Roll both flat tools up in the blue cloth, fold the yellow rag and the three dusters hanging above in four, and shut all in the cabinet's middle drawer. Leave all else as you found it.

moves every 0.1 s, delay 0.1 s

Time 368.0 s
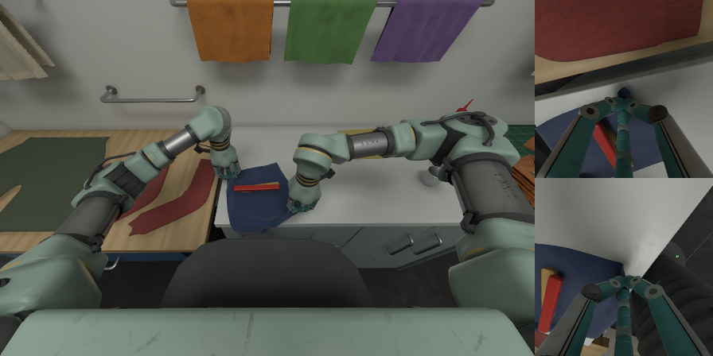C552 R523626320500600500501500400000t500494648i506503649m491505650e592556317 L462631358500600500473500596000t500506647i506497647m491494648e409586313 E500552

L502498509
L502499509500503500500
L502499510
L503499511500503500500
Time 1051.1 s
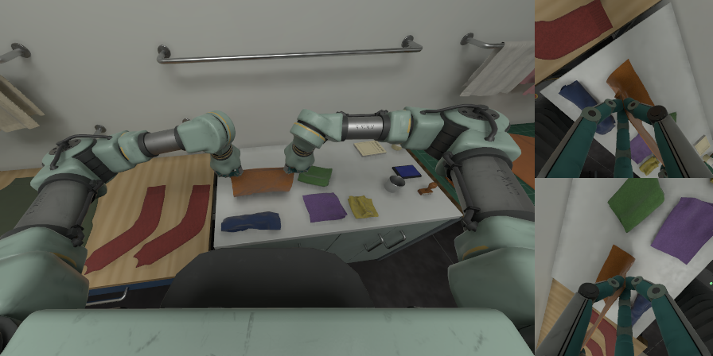C552 R522622351497595532508532406000t500492648i505504647m495505648e591557316 L468620346497595532493468594000t500507648i504494648m494495648e401573312 E500552

R502522483496500500500 L501522483496500500500
R501522484 L501522483
R501521485497500499500 L501520485497500499500
R501519487497500499500 L501518487497500499500
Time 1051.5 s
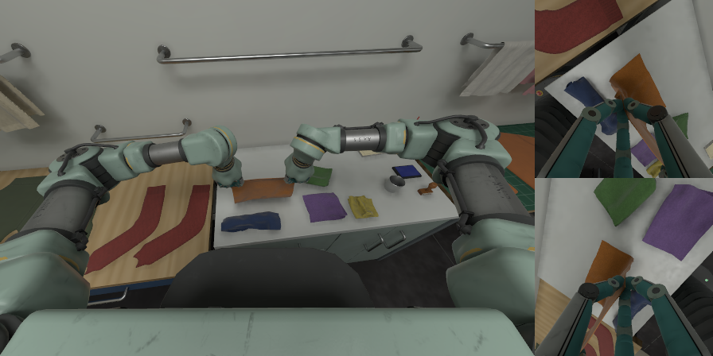C552 R522630346497596528508529404000t500492648i505504647m495504648e592562316 L469628341498596529493471596000t500507648i504494648m494495648e401577310 E500552

R501516489 L501516489
R501511492498500500500 L500512492498500500500
R500508494 L500508494
hold
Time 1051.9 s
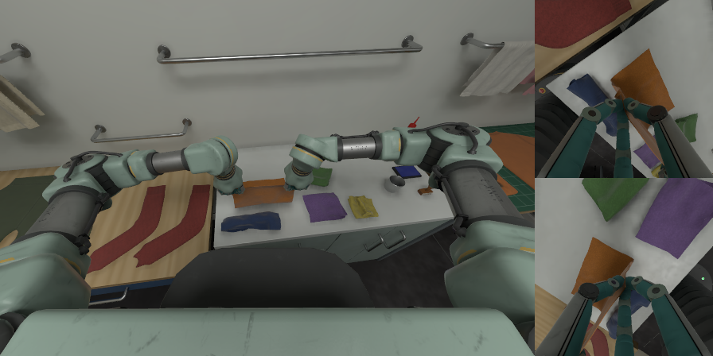C552 R523634343498597526508526404000t500492648i505504647m495504648e592565315 L469633339498596526492474596000t500507648i504494648m494495648e401580309 E500552

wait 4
R501499499 L500499499
hold
R501498499e500503500 L500498499e501505500
Le501505501
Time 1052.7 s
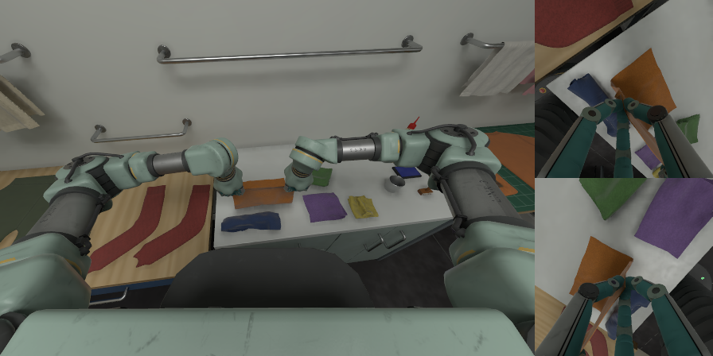C552 R523635343498597526508526404000t500492648i505504647m495504648e592565315 L469633338498597526492474596000t500507648i504494648m494495648e401581309 E500552

Re500505501 Le501505502
Re500505501 Le501504504
Re500506501 Le500503505
Re500507502 Le500504506
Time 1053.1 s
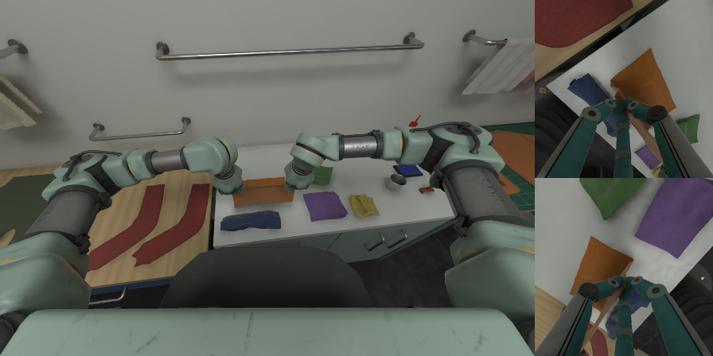C552 R527628348498597526509526404000t500492648i505504647m495504648e596560322 L473627343498597526491474596000t500507648i504494648m494495648e406576313 E500552

Re500508501 Le500504506
Re500508501 Le500504506
Re500509501 Le500504506
Re500510501 L500497499e501504506
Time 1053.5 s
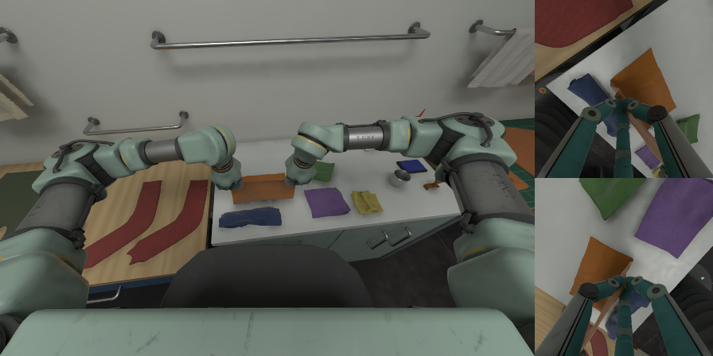C553 R524622345498597526508526404000t500492648i505504647m495504648e594556318 L470621340498596526492474596000t500507648i504494648m494495648e402571313 E500552

Re500511501 Le501505505
Re500509500 Le501505504
Re500508500 Le500504504
Re500509500 Le501505503
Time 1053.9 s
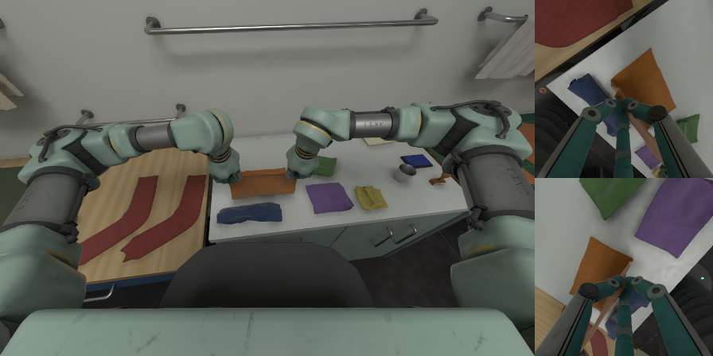C551 R524610346498597526508526404000t500492648i505504647m495504648e594548319 L470609342498596526492474596000t500507648i504494648m494495648e402560316 E500552

Re499510500 L500499498e501505503
Re499510499 Le501505502
Re499511499 Le501506502
R500499499e499510499 Le501506501
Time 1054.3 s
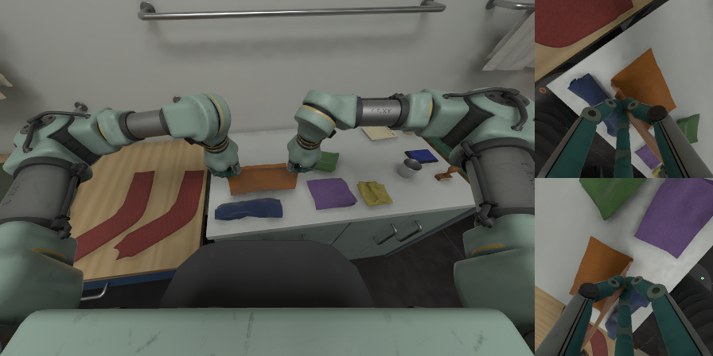C552 R523607345498597526507526404000t500492648i505504647m495504648e593547317 L470606341498596526493474596000t500507648i504494648m494495648e401558317 E500552

Re499508499 Le501505501
L500499499
hold
Re499504500 Le500503501
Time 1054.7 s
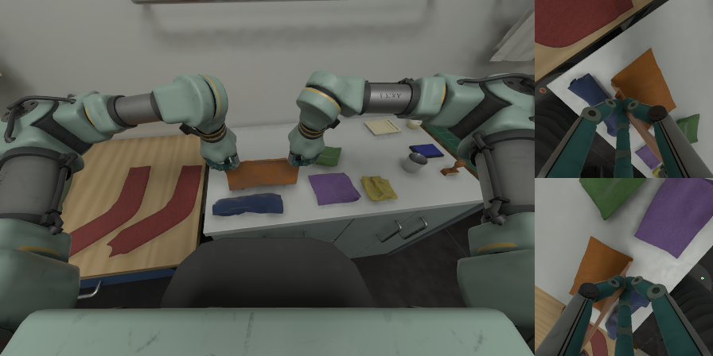C552 R524599345498597526508526404000t500492648i505504647m495504648e594541317 L470597341498596526492474596000t500507648i504494648m494495648e402550316 E500552

hold
hold
hold
hold
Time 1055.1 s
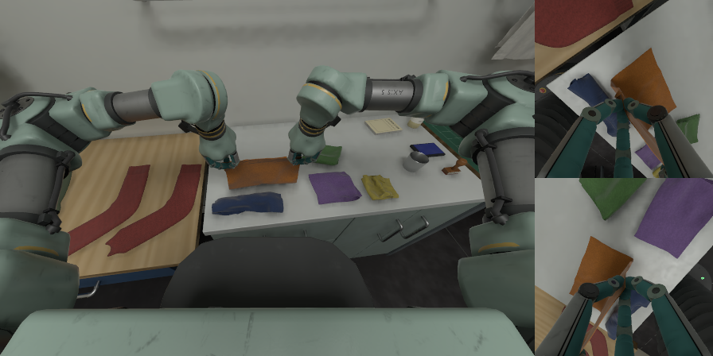C553 R524599345498597526508526404000t500492648i505504647m495504648e595542318 L471598341498596526492474596000t500507648i504494648m494495648e403551316 E500552

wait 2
R500501501 L500500501499500500500
R499502503499500500500 L499501504
R498504507498501500500 L498503508498500500500
R497505511497501500500 L497505512497501500500
R496507515496501500500 L496507516496501499500
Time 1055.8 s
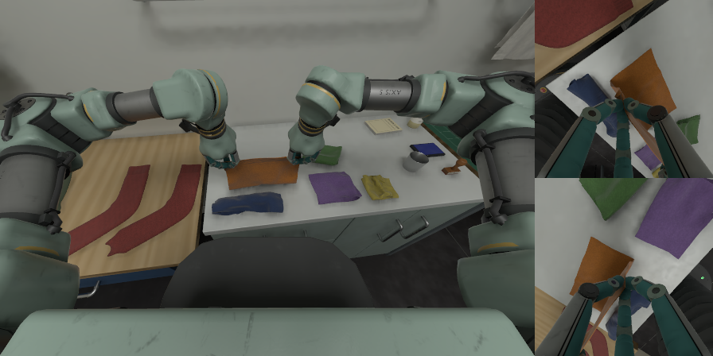C553 R524600346498597525508525404000t500492648i505504647m495504648e594542318 L470598342498597525492475596000t500507648i504494648m494495648e403551316 E500552

R495508518496501500500 L495508519496501499500
R495509519496501500500 L495509520496501499500
R495509520495501499500 L495510520496501499500
R496510520495501499500 L496510520495500499500
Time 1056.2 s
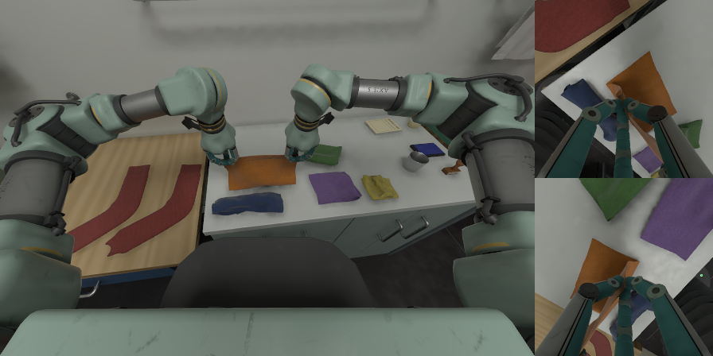C553 R522603353498598520507520402000t500492648i505504647m495504648e590544320 L469602349499598520493480598000t500507648i504494648m494495648e403556316 E500552

R496510520494500499500 L496511520494500500500
R496511519494500500500 L496511520493500500500
R497511520493500500500 L496512520493500500500
R497512519493500500500 L496512520493500499500
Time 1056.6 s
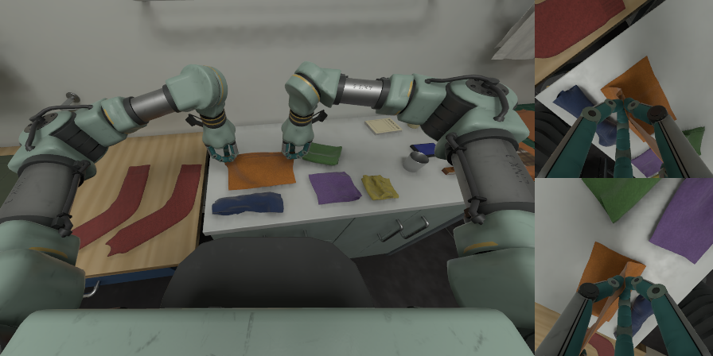C553 R521607359499599513507513401000t500492648i505504647m495504648e585546322 L467606355499599512493488599000t500507648i504494648m494495648e406560317 E500552

R497512518493500500500 L496513519494500499500
R497514517493500500500 L496514518494500499500
R497515516494500499500 L496516516494500500500
R497516515494500499500 L497517516493500500500
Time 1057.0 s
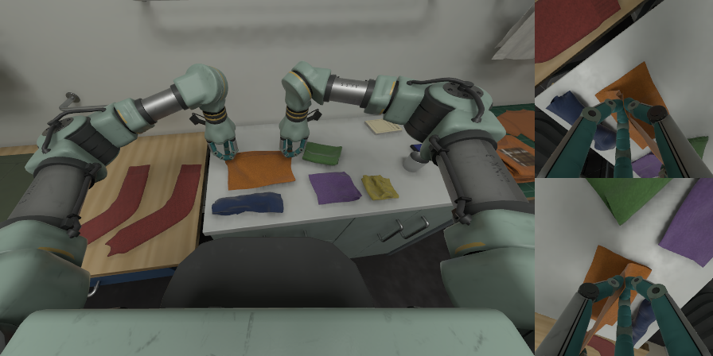C553 R520611364499600505507505400000t500492648i505504647m495504648e580548324 L466610361500600505493495600000t500507648i504494648m494495648e408562318 E500552

R497516515494500499500 L497518515493500500500
R497517514493500500500 L497519514493500499500
R498518513493500500500 L498519513494500499500
R498519512493500500500 L498519512494500499500
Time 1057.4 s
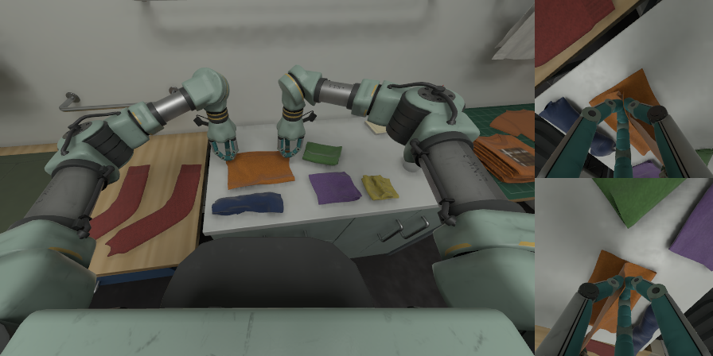C553 R519617370500600497507497400000t500492648i505504647m495504648e571552326 L465617366500600496493504600000t500507648i504494648m494495648e414567320 E500552

R498519511493500500500 L498520511494500499500
R498519510494500500500 L498519510494500500500
R499518508495500499500 L499519508495500500500
R500516506496500499500 L499518506496500500500
